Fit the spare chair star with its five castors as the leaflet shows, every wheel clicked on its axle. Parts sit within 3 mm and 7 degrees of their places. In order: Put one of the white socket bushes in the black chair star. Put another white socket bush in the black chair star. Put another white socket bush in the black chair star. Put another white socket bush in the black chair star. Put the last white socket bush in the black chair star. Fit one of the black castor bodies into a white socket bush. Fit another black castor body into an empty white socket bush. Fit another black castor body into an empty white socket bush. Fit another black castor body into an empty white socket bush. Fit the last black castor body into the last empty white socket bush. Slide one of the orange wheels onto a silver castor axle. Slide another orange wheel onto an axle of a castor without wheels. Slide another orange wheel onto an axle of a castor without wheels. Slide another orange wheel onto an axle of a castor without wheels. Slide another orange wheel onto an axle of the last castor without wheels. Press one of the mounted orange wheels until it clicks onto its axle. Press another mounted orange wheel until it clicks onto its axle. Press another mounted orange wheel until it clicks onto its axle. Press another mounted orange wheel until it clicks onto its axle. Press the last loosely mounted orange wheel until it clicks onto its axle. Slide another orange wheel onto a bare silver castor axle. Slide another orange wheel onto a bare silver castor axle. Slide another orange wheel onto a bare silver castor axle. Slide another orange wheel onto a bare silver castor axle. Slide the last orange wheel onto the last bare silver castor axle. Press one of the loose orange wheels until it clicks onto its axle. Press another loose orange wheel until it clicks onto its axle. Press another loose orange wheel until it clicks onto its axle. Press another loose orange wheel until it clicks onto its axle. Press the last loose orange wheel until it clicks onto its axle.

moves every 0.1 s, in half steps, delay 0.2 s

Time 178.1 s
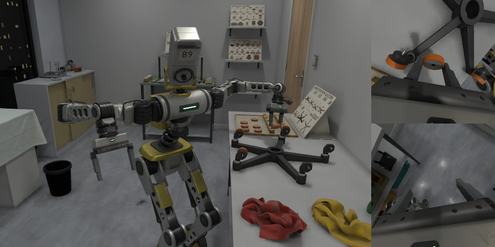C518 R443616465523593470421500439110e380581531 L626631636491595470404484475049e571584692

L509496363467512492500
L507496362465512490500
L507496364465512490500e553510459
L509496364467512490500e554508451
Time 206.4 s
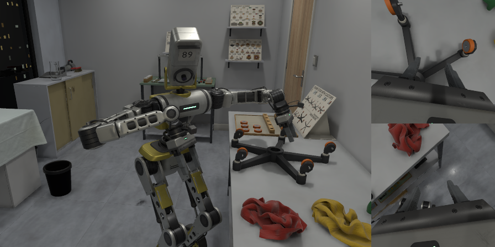C518 R508622488536590477445501417069e416590490 L627622573538590478448501415062e607589651

R588508590499488496500 L504480616504532507500e417482604
R580510598499486498500 L503482603503530505500
R572508605499486498500 L503486587503524505500
R563510609499484498500 L503492560501518502500
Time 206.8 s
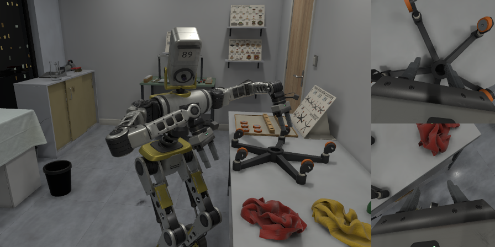C518 R530624509540589480454501411069e449594482 L627618600527592472427500431062e587583681

R558510614499482496500e616498523 L502494537501512502500
R555512615499482496500e612496530 L500498518
R554512615499482496500
R559512610499480498500 L500500500
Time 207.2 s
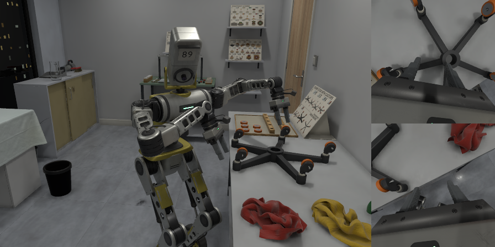C518 R542626530544588484464501407069e469594485 L628616609523593470421500438062e580583686

R563510603499480498500
R560512588499482496500
R552510567499486496500
R536506541500490498500
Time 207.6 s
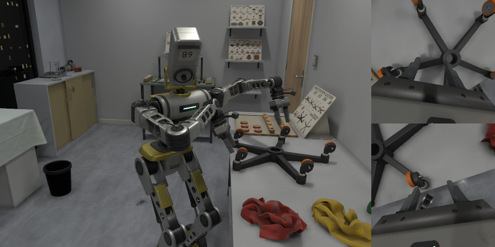C518 R554629553547587489477500403069e492594496 L627616609523593470421500438062e580583686

R518502519
R507502506
R501500502
hold
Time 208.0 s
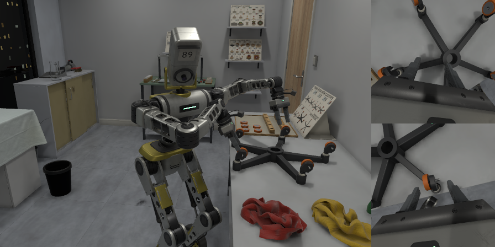C518 R561630561549587491483500401069e501594503 L627616609523593471421500438062e580583686

hold
R500500500
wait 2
R502506499500498500500
R506514499
R513524497500498500500
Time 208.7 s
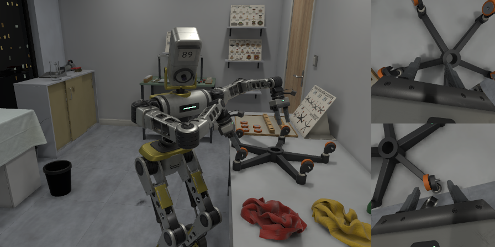C518 R561630561549587492483500401069e501594503 L627616609523593470421500438062e580583686

R519534498500496500500
R521538497500496500500
R521536497500496500500
R515528497
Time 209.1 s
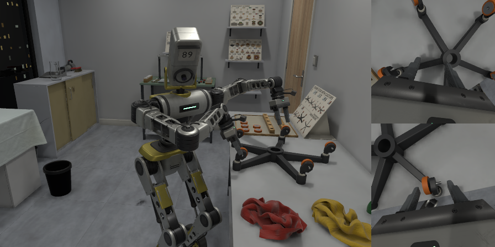C518 R565637561549587493486500401069e501598503 L627616609523593470421500438062e580583686

R509518498500498498460
R504508499500498498460
R500502498500500500460
R500500498500500500460
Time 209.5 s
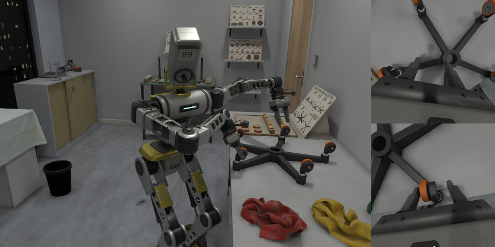C518 R567641560550586494488500401042e501600503 L627616609523593470421500438062e580583686

R500500500500500500460
R500500500500500500460
hold
hold
